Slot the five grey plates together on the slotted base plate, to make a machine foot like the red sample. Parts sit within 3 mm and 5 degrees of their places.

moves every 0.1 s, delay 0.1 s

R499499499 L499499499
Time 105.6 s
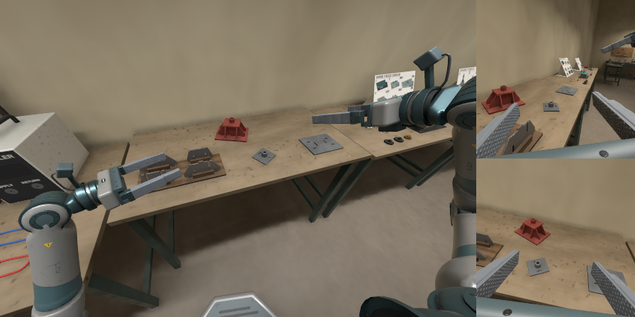C543 R572555364468550581593498538128e646586296 L450582339577507563563477425128e392645246

R500496499 L499496499
R500489499e499491501 L499489499e500491501
R500480498e500482501 L500480499e500482501
R499472498e500474501 L500473499e500474501
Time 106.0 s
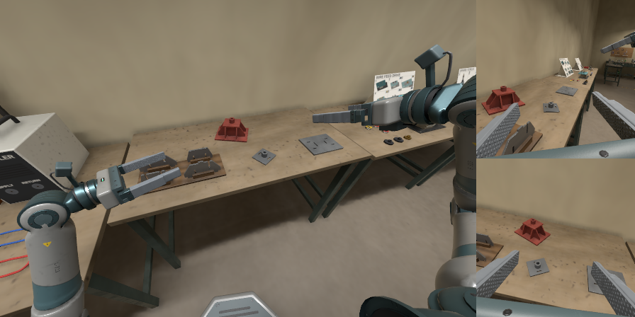C543 R572554364468550581593498538128e646585296 L450581339577507563563477425128e391645247

R499470498e500472502 L500471498e499472502
R499472499e499474501 L499473498e500474501
R499479499e499480499 L499479499e503478497
hold
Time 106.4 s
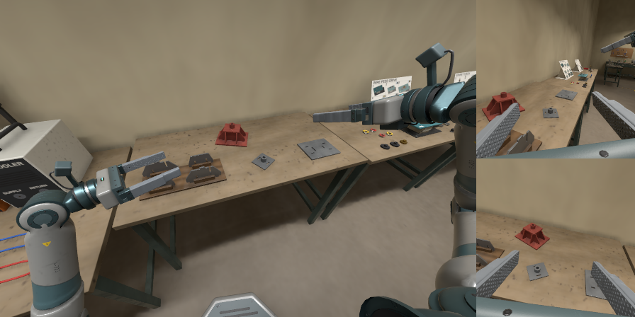C543 R572554364468550581593498537128e646586296 L450581339577507563563477425128e391645247

hold
hold
hold
B501499501
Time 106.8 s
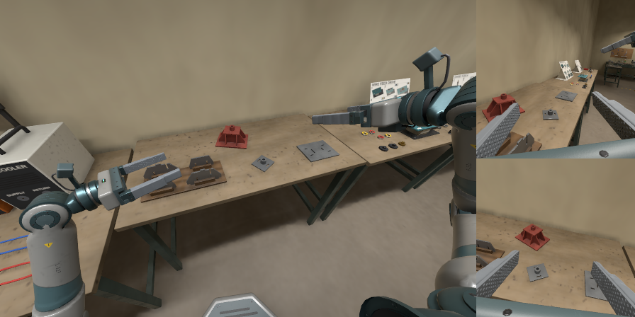C543 R572555364468550581593498538128e646586296 L450582339577507563563477425128e392645246

B504492507
B510482516
B517471525
B523461533
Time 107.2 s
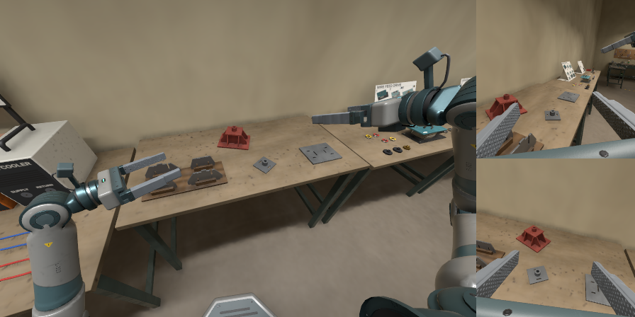C542 R572555364469550581593498537128e647586295 L450582340577507563563477425128e392645248

B527453540
B530448545
B532446548
B533446548
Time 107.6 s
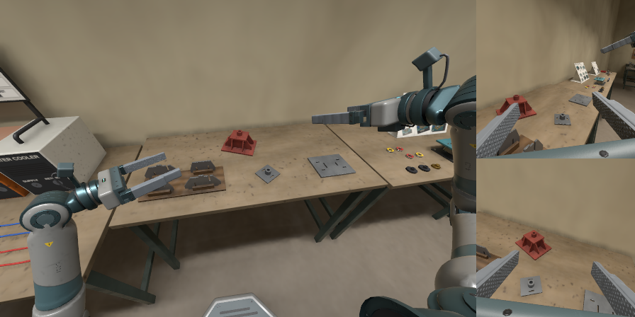C543 R572555364468550581593498537128e646586296 L450582340577507563563477425128e392645247

B532448546
B529452543
B524459537
B518467529
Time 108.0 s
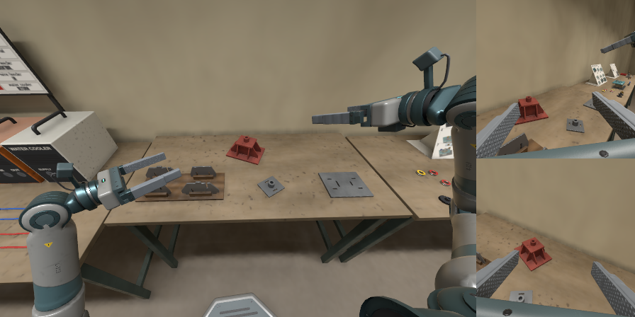C543 R572556364468550581593498538128e644586291 L450582339577507563563477426128e389645246

B512477519
B506489510
hold
hold
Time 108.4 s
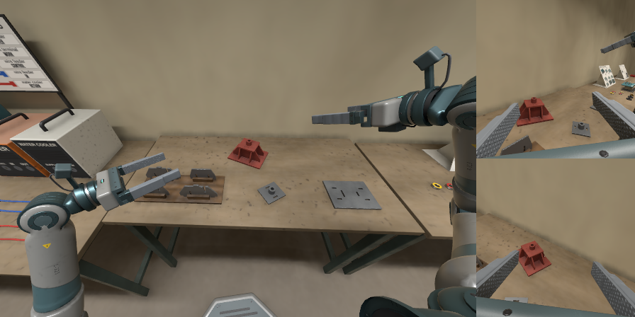C543 R571555363468550581593498538128e645586295 L449582339577507563563477426128e390645245

hold
hold
hold
hold
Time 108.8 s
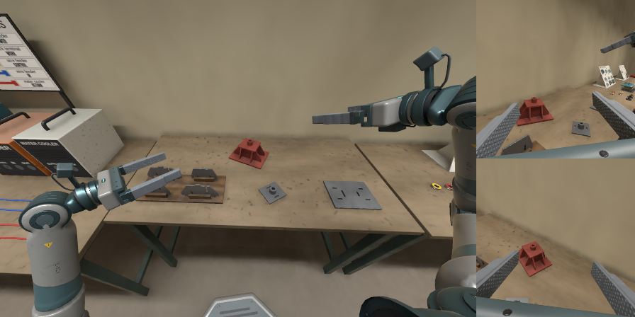C543 R572555364468550581593498537128e646586296 L450582339577507563563477425128e392645246

hold
hold
R488502500500498500494 L488499495500497500500
R476507504500496499483 L475499492500493500500
